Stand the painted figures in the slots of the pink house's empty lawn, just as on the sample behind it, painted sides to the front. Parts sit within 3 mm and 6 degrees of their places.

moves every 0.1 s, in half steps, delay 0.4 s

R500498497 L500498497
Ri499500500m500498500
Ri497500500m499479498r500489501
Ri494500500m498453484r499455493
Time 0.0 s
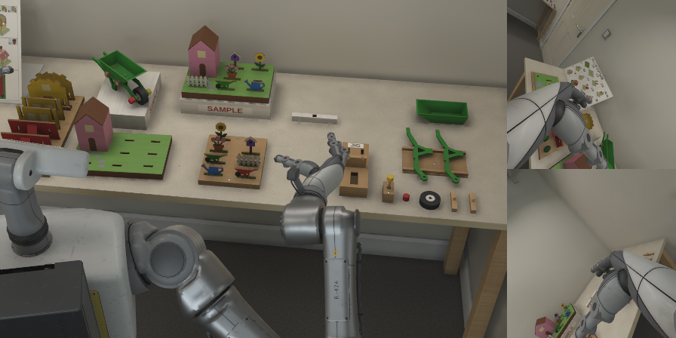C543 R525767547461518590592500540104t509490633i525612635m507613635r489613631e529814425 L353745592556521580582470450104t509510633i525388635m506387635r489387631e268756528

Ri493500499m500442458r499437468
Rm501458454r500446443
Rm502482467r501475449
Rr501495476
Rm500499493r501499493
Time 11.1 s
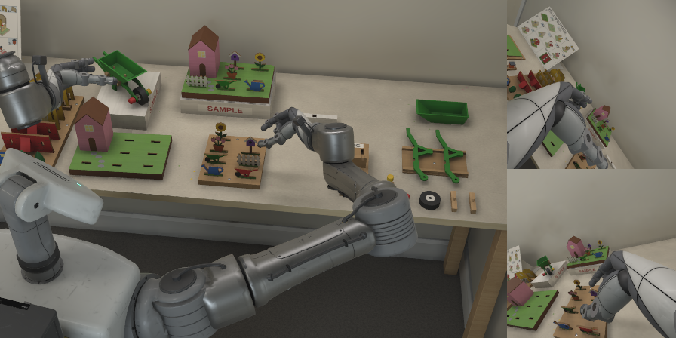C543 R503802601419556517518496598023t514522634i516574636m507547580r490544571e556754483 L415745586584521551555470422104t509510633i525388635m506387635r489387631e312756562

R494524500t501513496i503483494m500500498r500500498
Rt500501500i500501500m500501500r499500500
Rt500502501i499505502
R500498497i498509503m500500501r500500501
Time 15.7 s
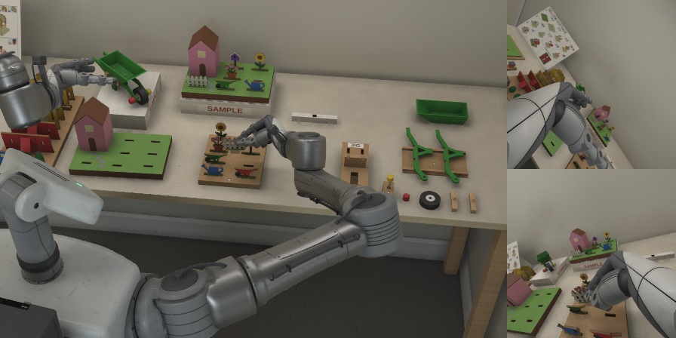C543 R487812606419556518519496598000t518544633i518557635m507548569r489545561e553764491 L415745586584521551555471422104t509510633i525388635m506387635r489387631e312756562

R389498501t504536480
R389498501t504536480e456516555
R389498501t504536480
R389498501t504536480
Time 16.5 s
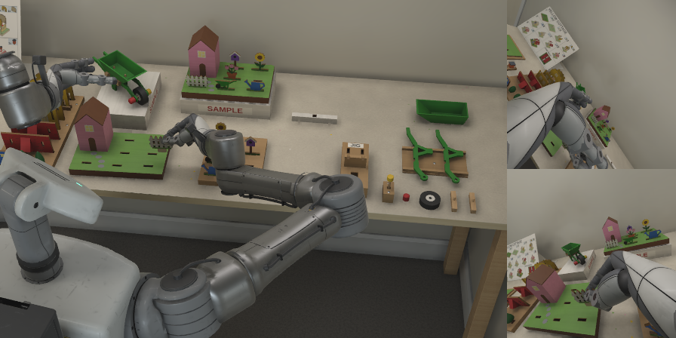C543 R441812607419556518519496598000t518544633i518557635m507548568r489547560e540771509 L414745586584521551555470422104t509510633i525388635m506387635r489387631e312756562

R391498499t504536480
R395504500t504536480e420516548
R411518500t504536480e425526539
R432532500t504536480
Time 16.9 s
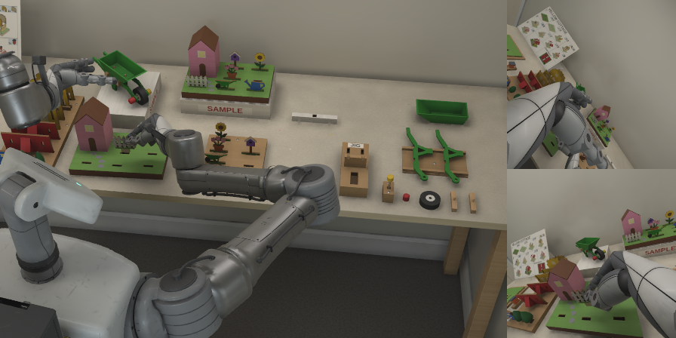C543 R418812607419556518519496598000t518544633i518557635m507548568r489547560e527775520 L414745586584521551555470422104t509510633i525388635m506387635r489387631e312756562

R463536497t504536480
R487532497t504536480i508464477
R500520497t504536480
Rt504536480
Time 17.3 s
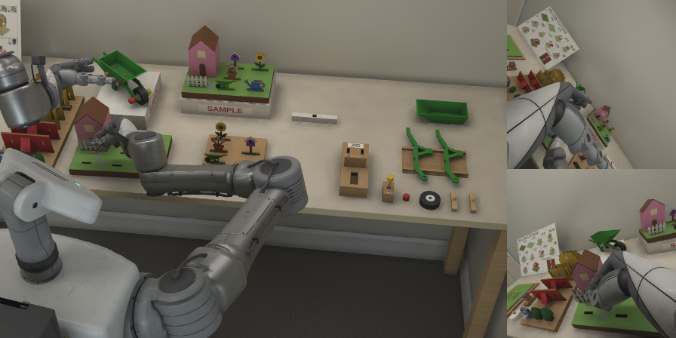C543 R397815607419556517519496598000t518544633i518557635m507548568r489547560e511778530 L414745586584521551555470422104t509510633i525388635m506387635r489387631e312756562

R503498497t504536480
Rt504536480
Rt504536480
Rt504536480
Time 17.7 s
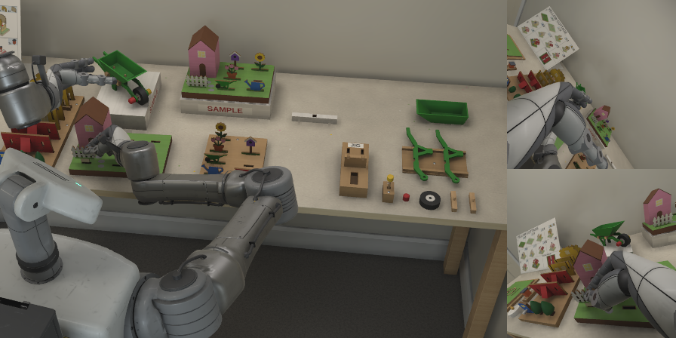C543 R394820608419556518519496598000t518544633i518557635m507548568r489547560e507785531 L414745586584521551555470422104t509510633i525388635m506387635r489387631e312756562

Rt504536480
R503498497t504536480
Rt504536480
Rt504536480
Rt504536480
Rt504536480
R501498498501502498500t504536480
R503500500503504500500t504536480
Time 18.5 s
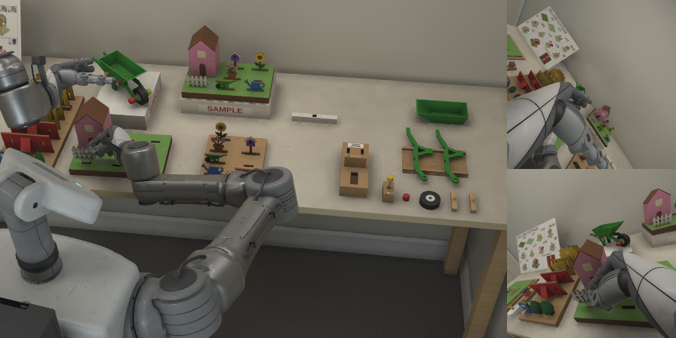C543 R394820607419556518519496598000t518544633i518557635m507548568r489547560e507786530 L414745586584521551555470422104t509510633i525388635m506387635r489387631e312756562

R501502498502504501500t504536481e495524496
R501504498t504536481e498528493
R501502498500502500500t504536480e495522496
R501504498t504536480e497514497
R500504497t504536480e496510499
R500506497t504536480e496508499
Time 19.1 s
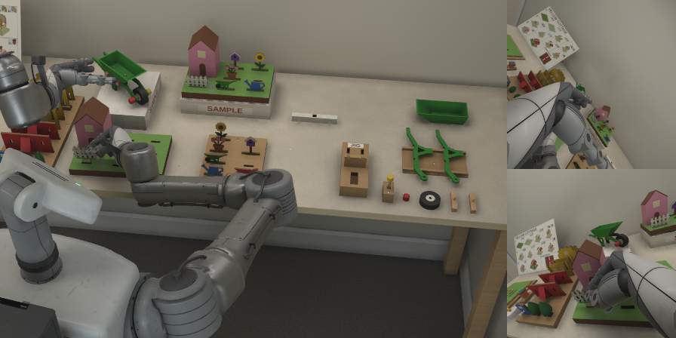C543 R395821608419556520521495598000t518544633i518557635m507548568r489547560e507788530 L414745586584521551555470422104t509510633i525388635m506387635r489387631e312756562

Rt504536480
R503502497t504536480
Rt504536480
Rt504536481
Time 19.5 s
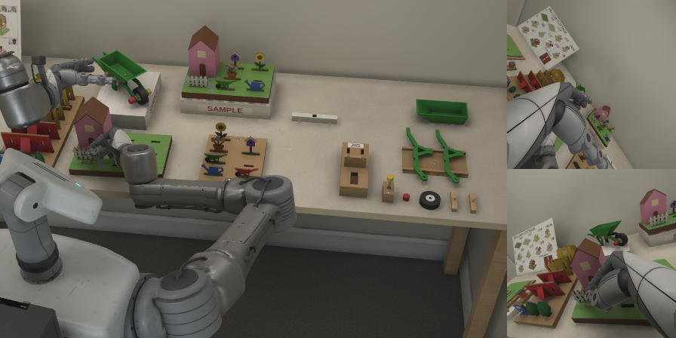C543 R395822608420556520522495598000t518544633i518557635m507548568r489547560e506791529 L414745586584521551555470422104t509510633i525388635m506387635r489387631e312756562

Rt504536481
R501500498t504536481
R501504498t504536480
R500508497t504536480
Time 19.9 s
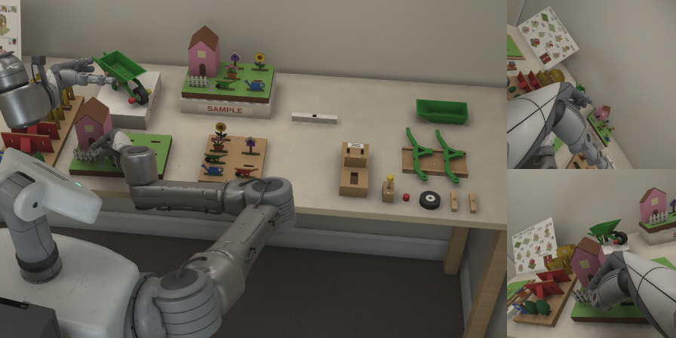C543 R395823608420556520522495598000t518544633i518557635m507548568r489547560e506791529 L414745586584521551555470422104t509510633i525388635m506387635r489387631e312756562

R500506497t504536480
R501504498t504536481
Rt504536481
Rt504536481
Rt504536481
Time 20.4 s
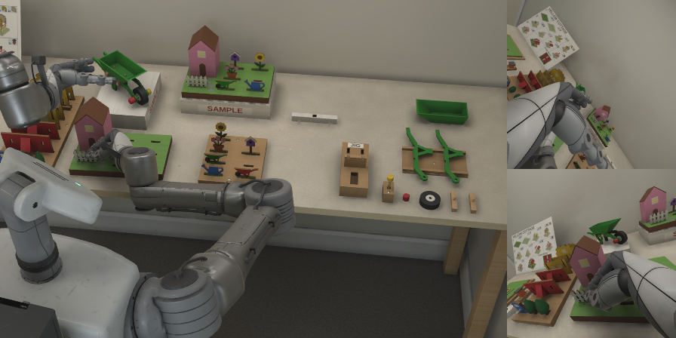C543 R395824608420556520522495598000t518544633i518557635m507548568r489547560e506793529 L414745586584521551555470422104t509510633i525388635m506387635r489387631e312756562

Rt504536481
Rt502519492i504480491
Rt500501500i500499500
Rt500499500i500501500
hold
Rt500500499i500500499
Rt500500499i500501499
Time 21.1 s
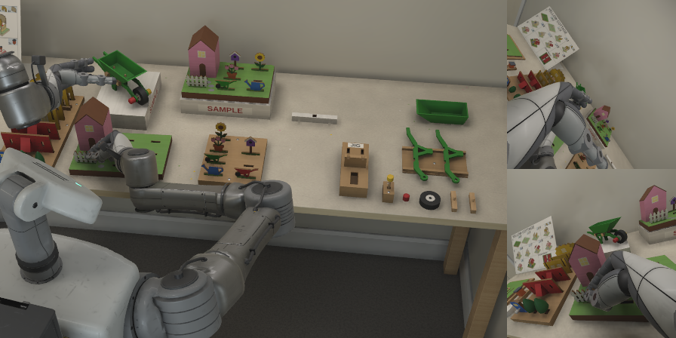C543 R395825608420556520522495598000t517543634i518557635m507548568r489547560e506793529 L414745586584521551555470422104t509510633i525388635m506387635r489387631e312756562

Rt499496500i499504500m500500501
Rt499494500i499506500m500500502r500498505
Rt499495501m500499508
Rm500499505r500499506
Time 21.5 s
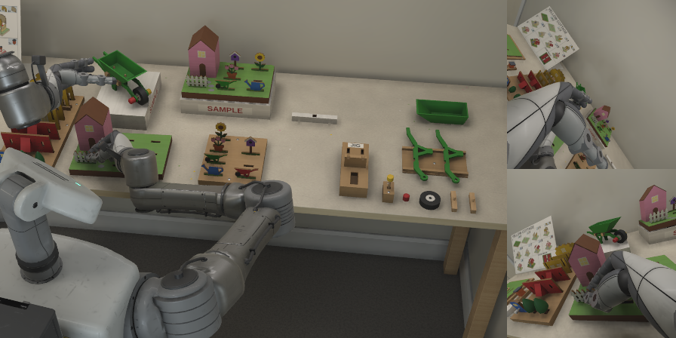C543 R395825608420556520522495598000t517541634i518559635m507548568r489547560e506793529 L414745586584521551555470422104t509510633i525388635m506387635r489387631e312756562

R501492496m500499507r500499506
R503482497m500500506r500499505
R513472498t500501500r500499504
R530466499500498497500r500499502
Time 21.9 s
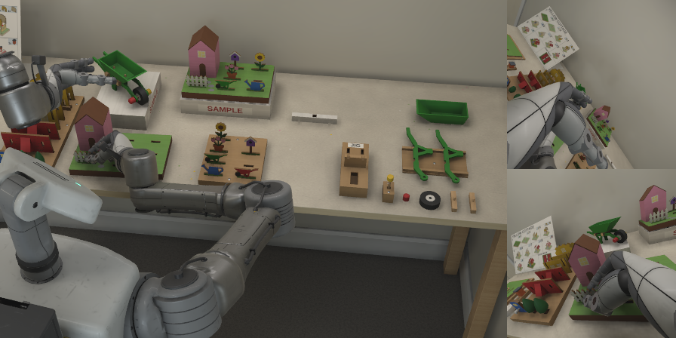C543 R395825608420556521522495598004t516536634i517565635m507547573r489545565e506793529 L414745586584521551555470422104t509510633i525388635m506387635r489387631e312756562

R555470497500498494500e542450494
R582480499499500492500m500500501e561446481
R601490499498500490500e569446472
R606494498498498490500e568448466
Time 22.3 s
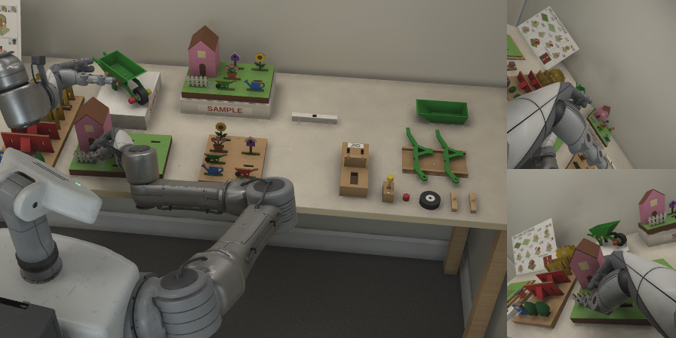C543 R396822608420556521522495598005t516536634i517566635m507547579r489544571e507791529 L414745586584521551555470422104t509510633i525388635m506387635r489387631e312756562

R608496497498498490500
R606496498498498487500
R606496498498498487500
R606496498496498489500
